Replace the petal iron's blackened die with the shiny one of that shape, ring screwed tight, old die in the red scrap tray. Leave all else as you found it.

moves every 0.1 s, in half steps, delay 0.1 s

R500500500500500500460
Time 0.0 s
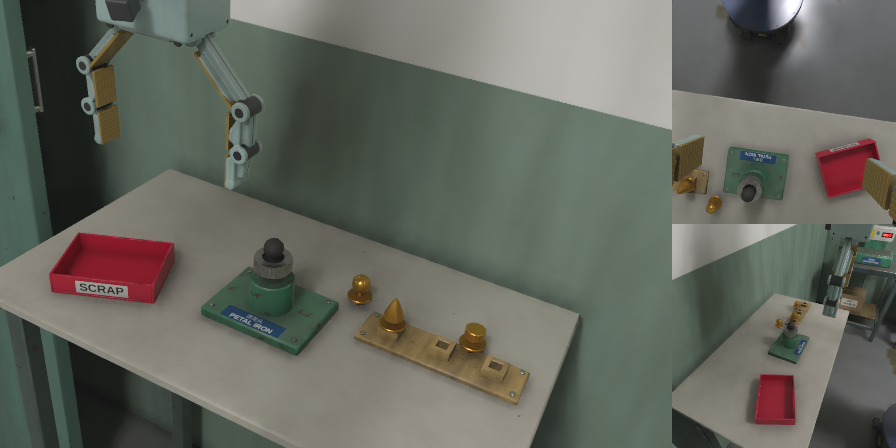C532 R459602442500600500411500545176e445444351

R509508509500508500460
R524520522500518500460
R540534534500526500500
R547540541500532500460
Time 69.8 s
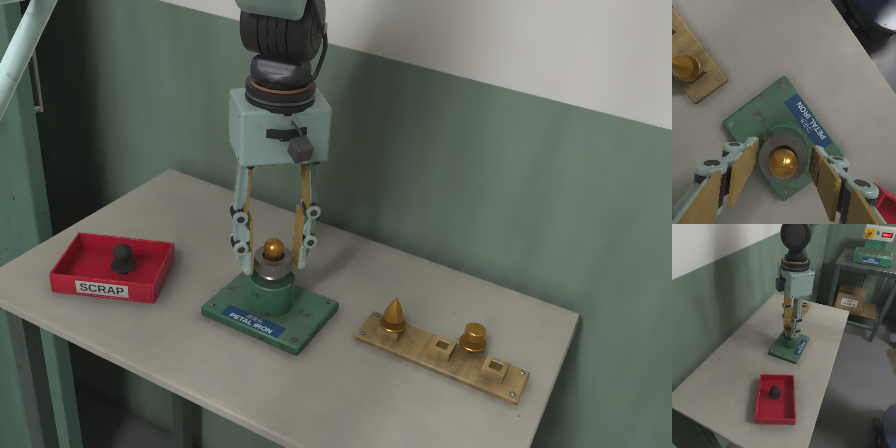C532 R489650469500600500411500454065e467480391

R500500500500418500500
R500500500500420500500
R500500500500420500500
R500500500500418500500
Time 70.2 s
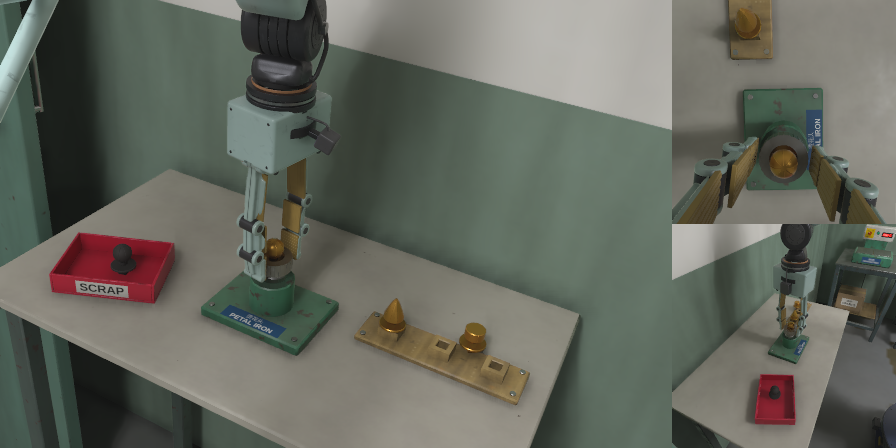C532 R489650469500600500453500412065e467480391

R500500500500418500460
R500500500500442500460
R500500500500478500460
R500500500500506500460
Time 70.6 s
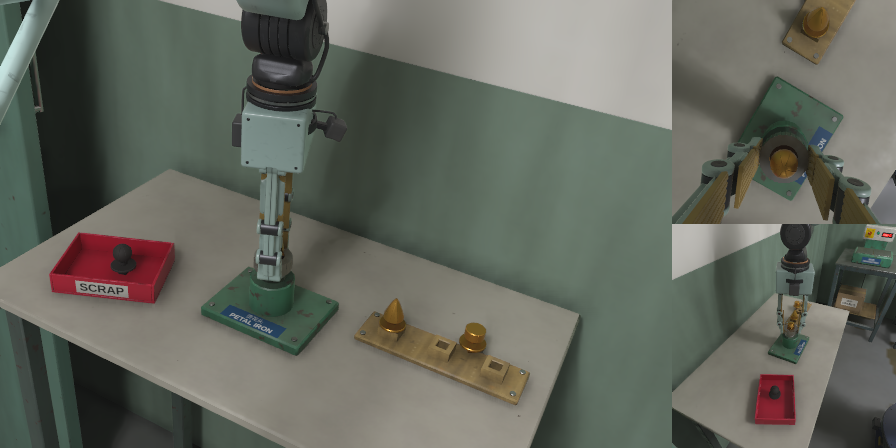C532 R489650469500600500492500400055e467480391

R500500500500524500490
R500500500500544500490
R500500500500566500490
R500502500500578500500
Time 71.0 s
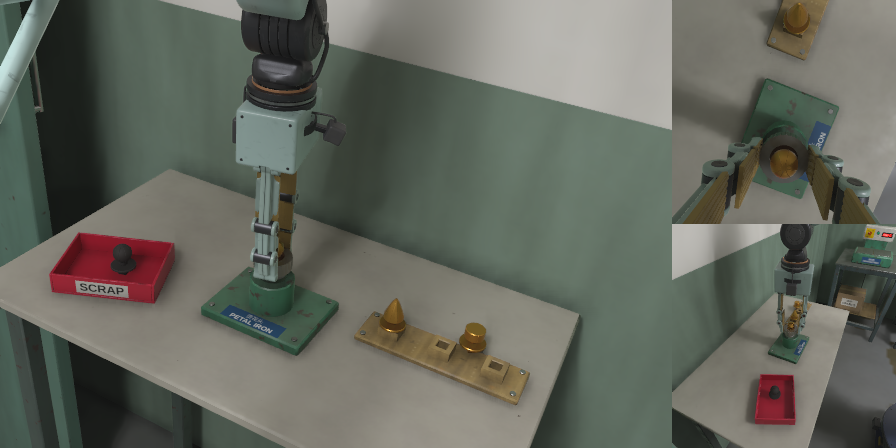C532 R489650469500600500462500407055e467480391

R500502500500582500500
R500502500500582500500
R500502500500580500500
R500502500500580500500
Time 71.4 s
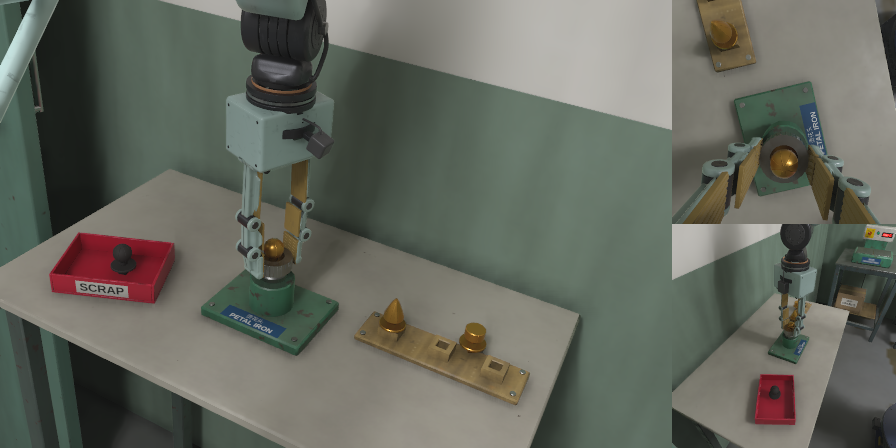C532 R489650469500600500416500446055e467480391

R500502500500582500500
R500502500500582500500
R500502500500582500500
R500502500500582500500
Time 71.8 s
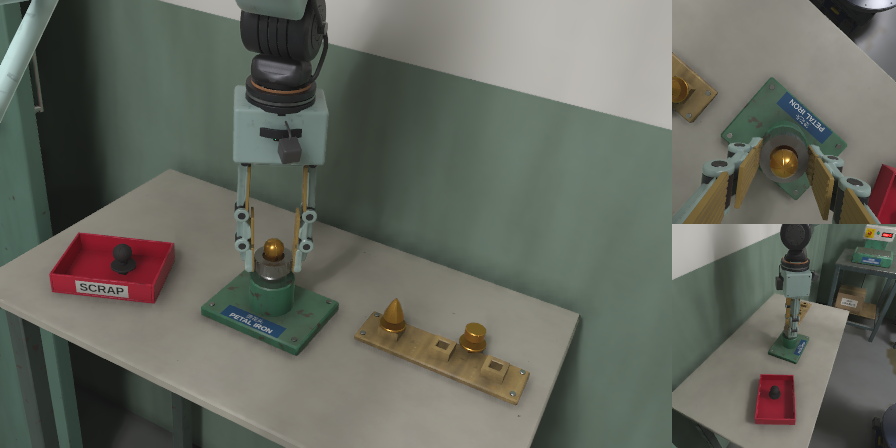C532 R489650469500600500401500512055e467480391

R500502500500582500500
R500502500500580500500
R500502500500580500500
R500502500500582500500
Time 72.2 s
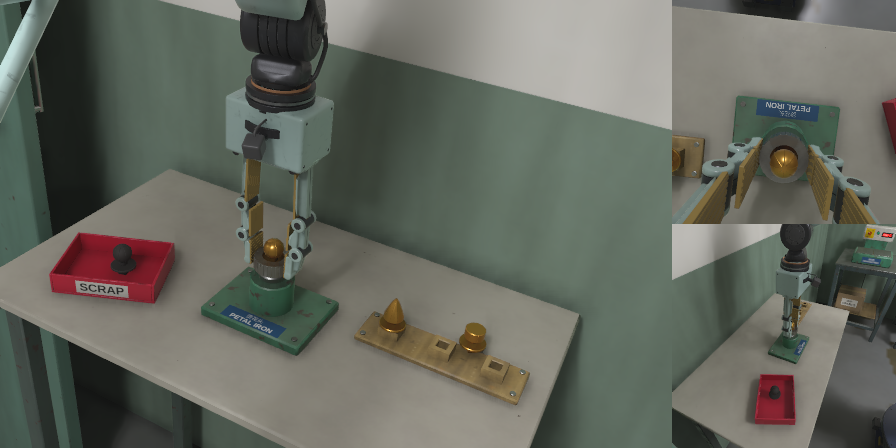C532 R489650469500600500421500561055e467480391

R500502500500582500500
R500502500500580500500
R500502500500580500500
R500502500500582500500
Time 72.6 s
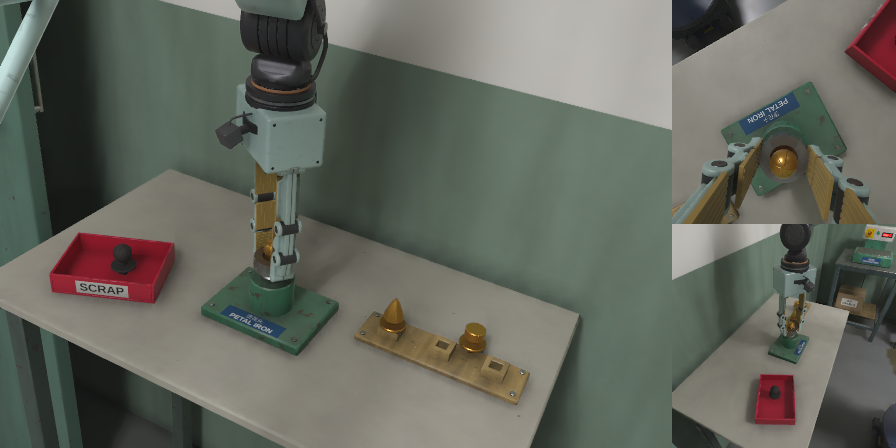C532 R489650469500600500470500596055e467480391

R500502500502582500500
R500502500502582500500
R500502500502580500500
R500502500502580500500
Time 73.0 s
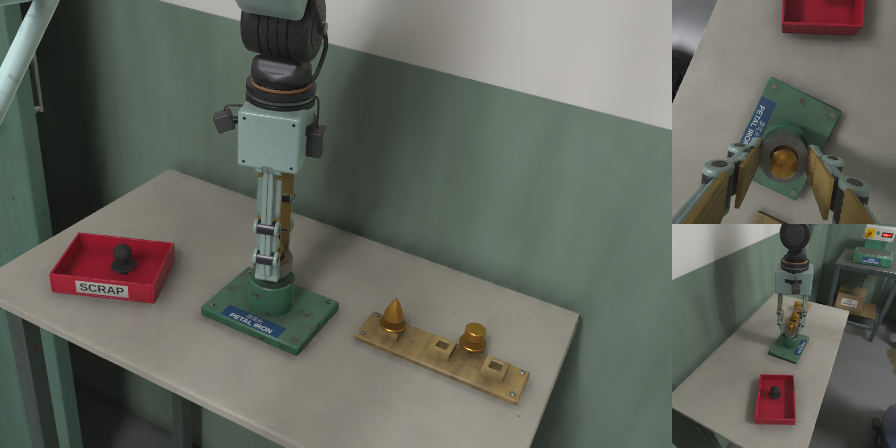C532 R489650470500600500531500595055e467480391

R500502500502582500500
R500502500502582500500
R500502500502582500500
R500502500502582500500
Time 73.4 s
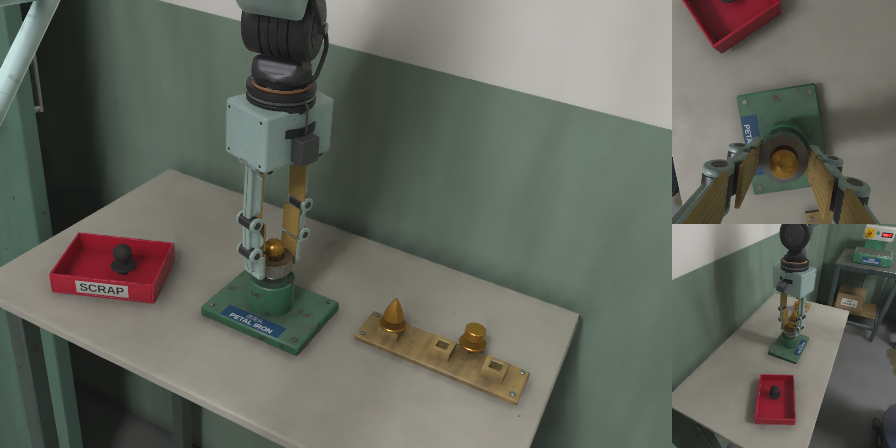C532 R489650470500600500580500560055e467480391

R500502500502582500500
R500502500502580500500
R500502500502570500500
R500502500500540500500
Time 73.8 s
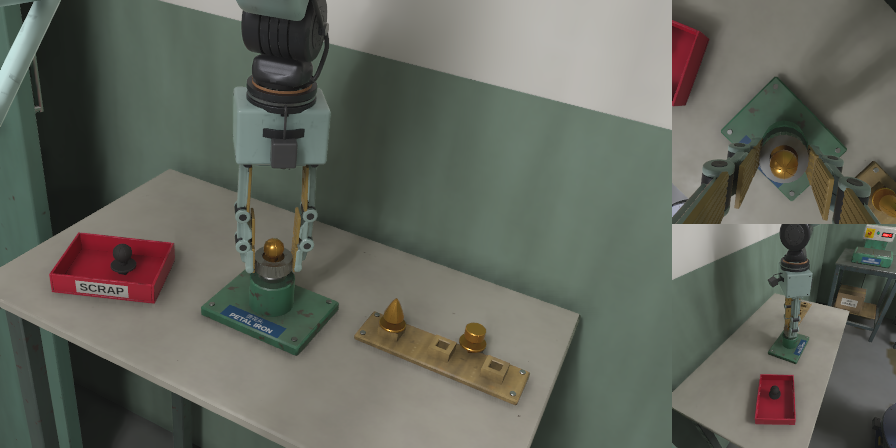C532 R489650470500600500600500506055e467480391

hold
hold
R500502500500498500510
R500502500500494500500
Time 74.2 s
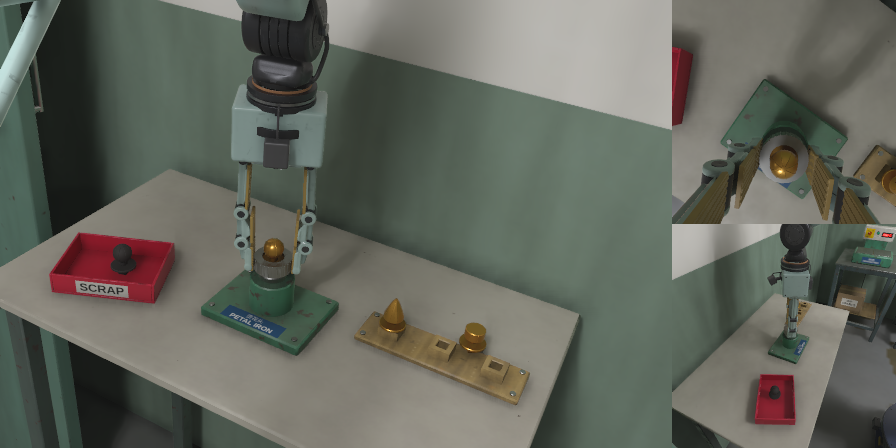C532 R489650470500600500600500500055e467480391

R500502500500482500500
R500500500500468500500
R500498500500448500500
R500498500500430500500
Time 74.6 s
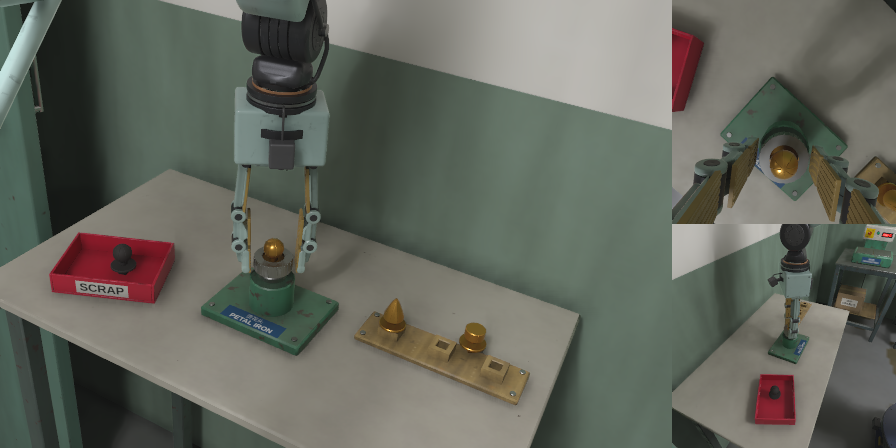C532 R489650470500600500597500524065e467480391

R500500500500420500500
R500500500500418500500
R500500500500420500500
R500500500500420500500
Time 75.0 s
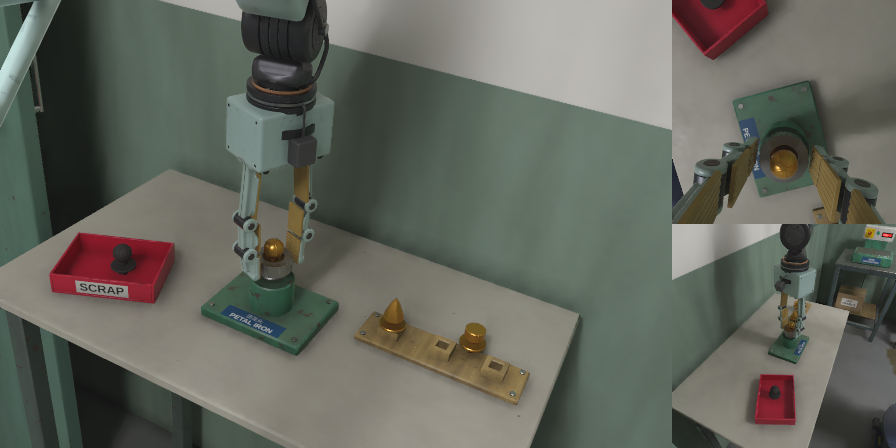C532 R489650470500600500566500575065e467480391

R500500500500420500500
R500500500500420500500
R500500500500420500500
R500500500500420500500
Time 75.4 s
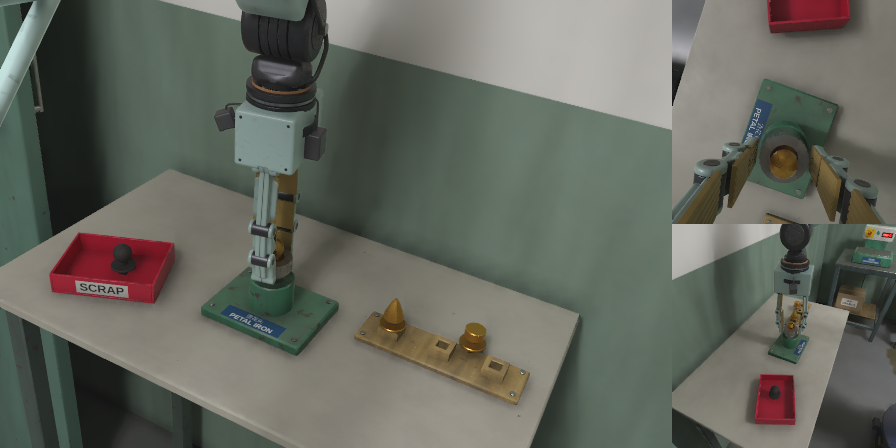C532 R489650470500600500512500599065e467480391

R500500500500420500500
R500500500500420500500
R500500500500420500500
R500500500500420500500
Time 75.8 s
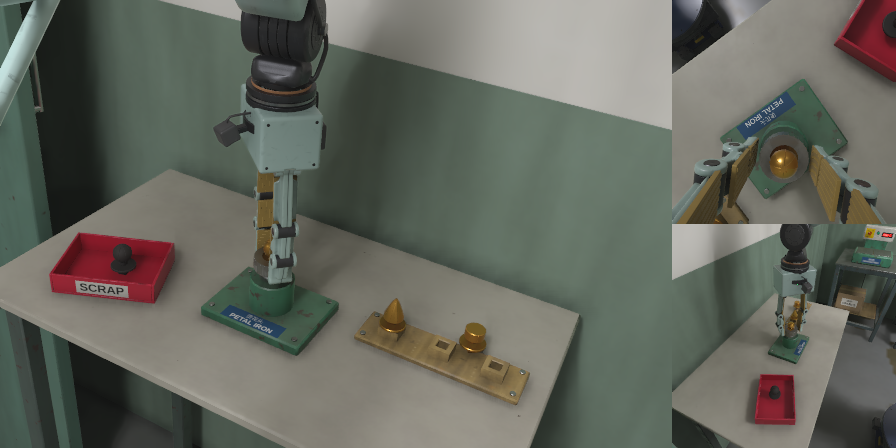C532 R489650470500600500453500588065e467480391

R500500500500420500500
R500500500500420500500
R500500500500420500500
R500500500500420500500
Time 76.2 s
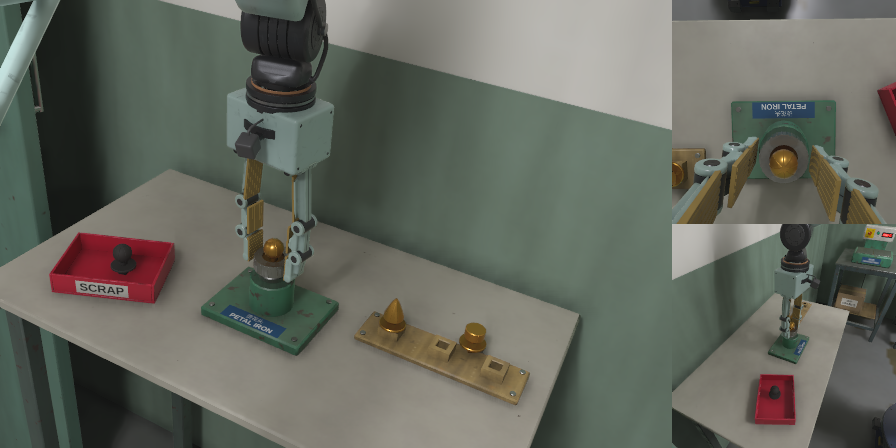C532 R489650470500600500411500546065e467480391

R500500500500420500500
R500500500500420500500
R500500500500420500500
R500500500500420500500
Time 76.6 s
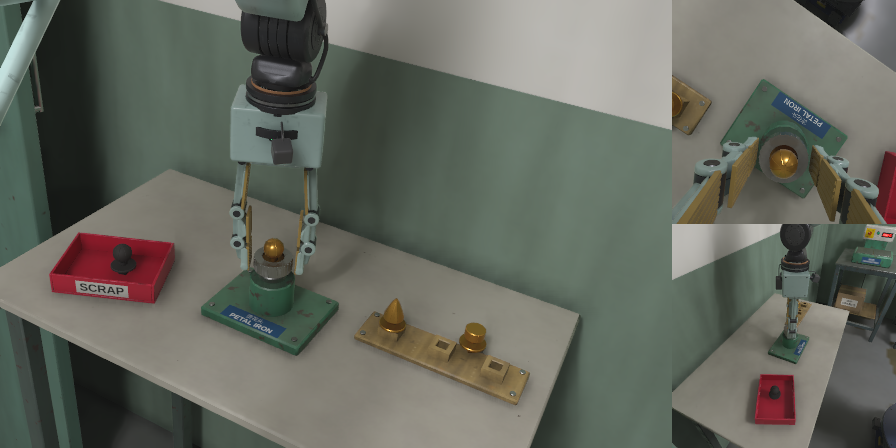C532 R489650470500600500401500487065e467480391

R500500500500420500500
R500500500500418500500
R500500500500420500500
R500500500500420500500
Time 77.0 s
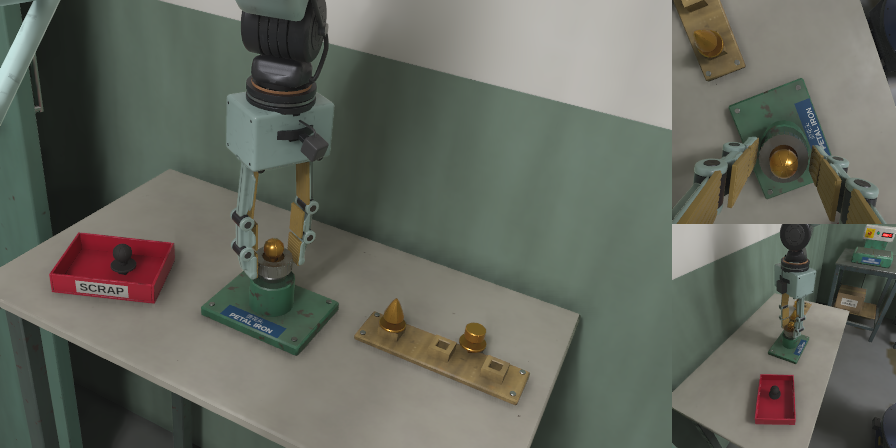C532 R489650470500600500426500433065e467480391

R500500500500420500500
R500500500500420500500
R500500500500420500460
R500500500500442500460
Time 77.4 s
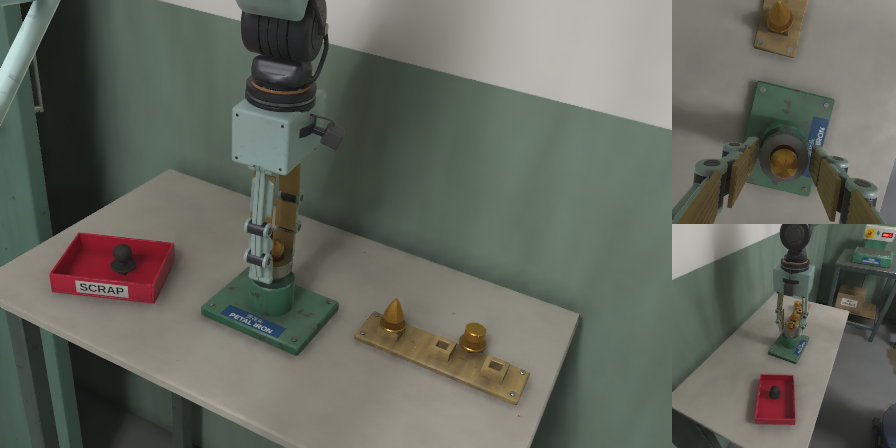C532 R489650469500600500477500403065e467480391

R500500500500476500460
R500500500500506500460
R500500500500524500460
R500500500502544500490
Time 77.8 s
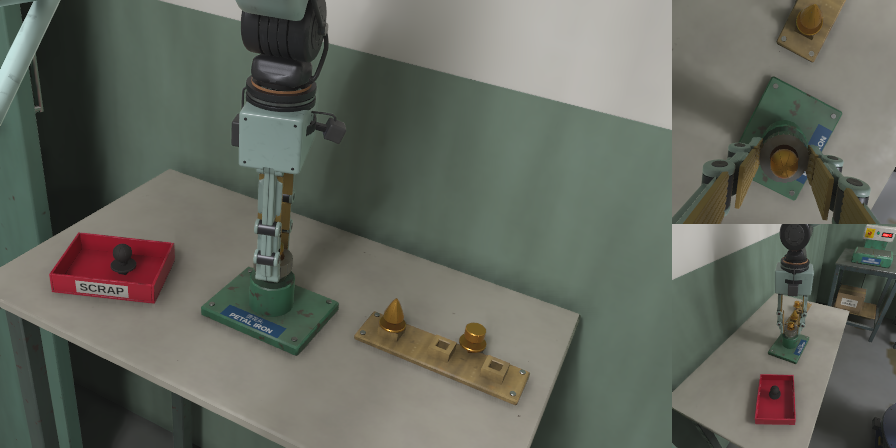C532 R489650470500600500481500402054e467480391

R500500500500566500490
R500502500500578500490
R500502500500582500500
R500502500500582500500
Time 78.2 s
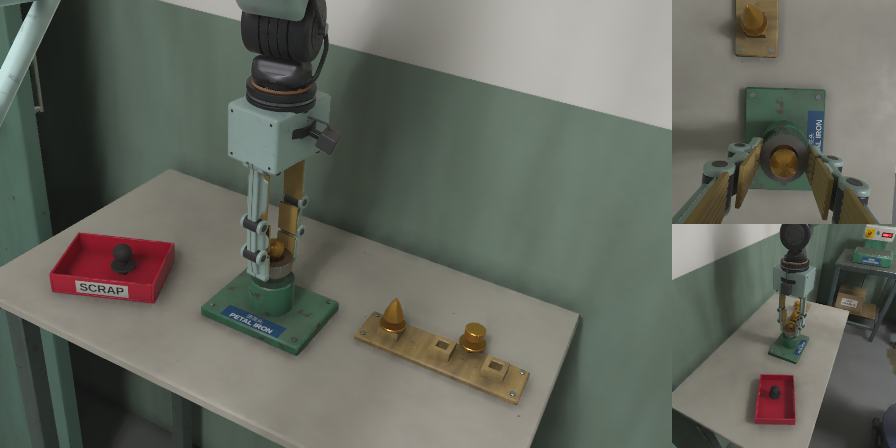C532 R489650470500600500433500426054e467480391

R500502500500582500500
R500502500500580500500
R500502500500580500500
R500502500500582500500
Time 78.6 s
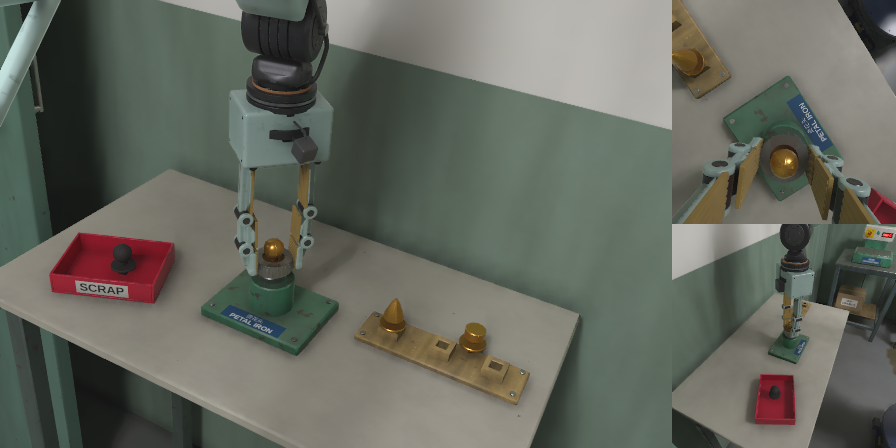C532 R489650470500600500401500486054e467480391

R500502498500582500500
R500502498500580500500
R500502498500580500500
R500502500500582500500
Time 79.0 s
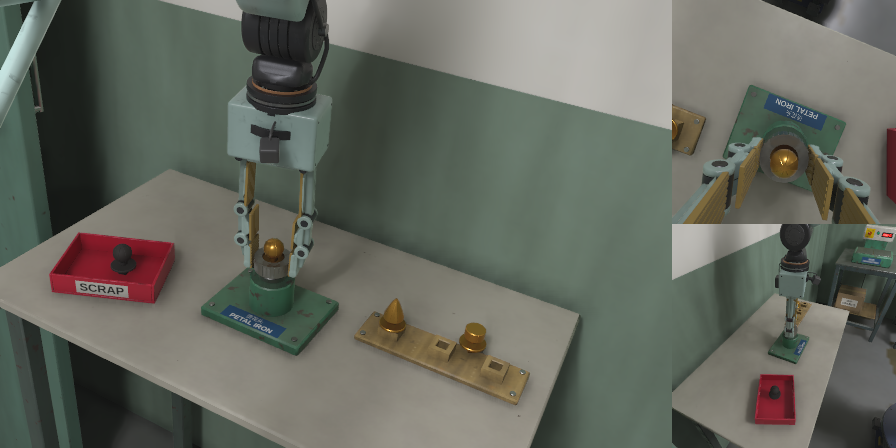C532 R489650470500600500408500538054e467480391

R500502500500582500500
R500502500500580500500
R500502500500580500500
R500502500500582500500
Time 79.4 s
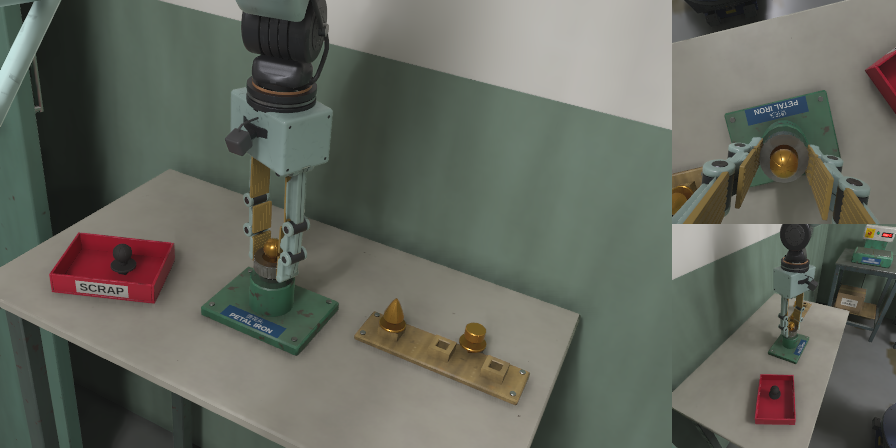C532 R489650470500600500446500584054e467480391

R500502500500582500500
R500502500500580500500
R500502500500580500500
R500502500500580500500
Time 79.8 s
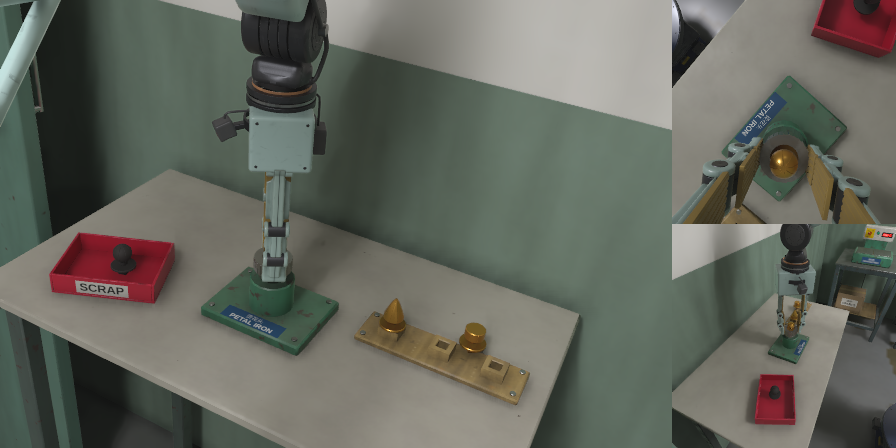C532 R489650469500600500504500600054e467480391

R500502500500582500500
R500502500500582500500
R500502500500572500500
R500502500500556500500
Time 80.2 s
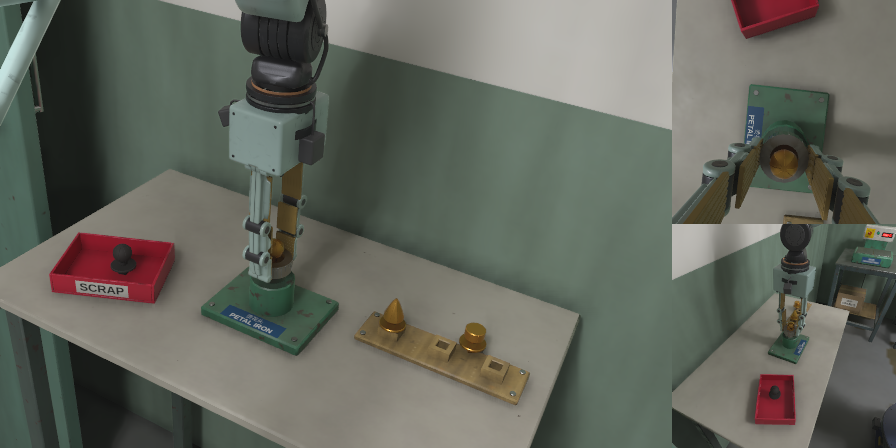C532 R489651469500600500559500580054e467480391

R500502500500546500500
R500502500500542500500
R500502500500542500500
R500502500500546500500
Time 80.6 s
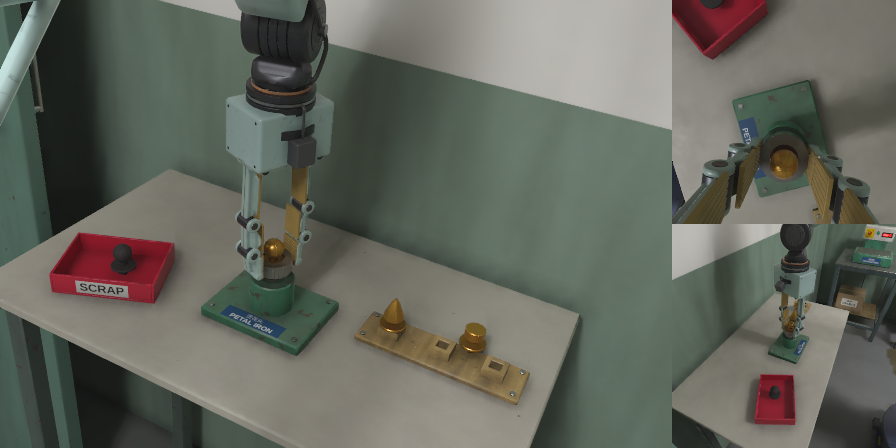C532 R489651469500600500581500559055e467480391

R500502500500540500500
hold
hold
hold
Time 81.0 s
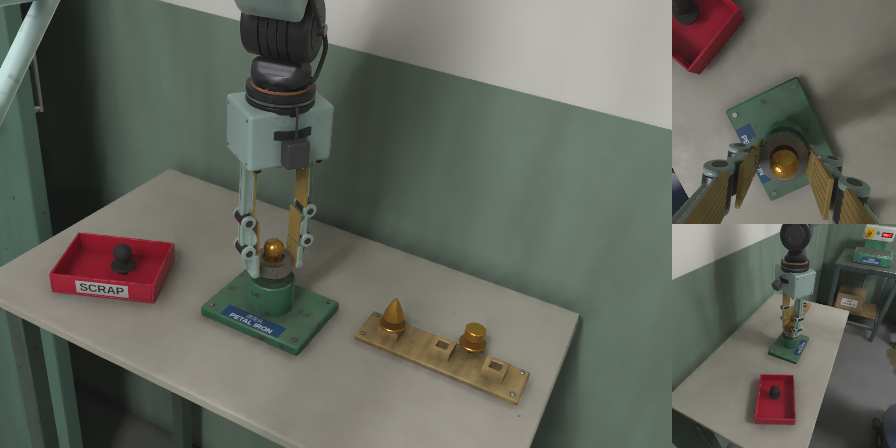C532 R489651469500600500588500548054e467480391

R500500500500512500517
hold
hold
hold
hold
